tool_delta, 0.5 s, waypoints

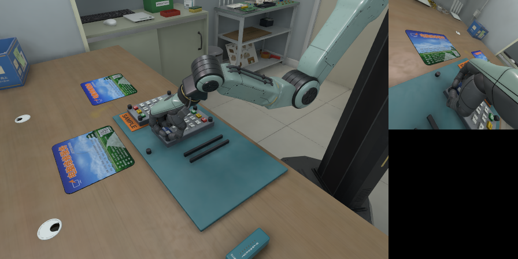R -93 481 571, 0 100 -1, -88 0 48, 1, tips 22 41 129, 25 69 130, 8 54 76, -13 51 67. Base. Camera 522, -2 62 78, 100 2 0

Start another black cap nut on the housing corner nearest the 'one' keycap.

R502498501500499587499t502507497i501494497m500500501r500500501 B500500500
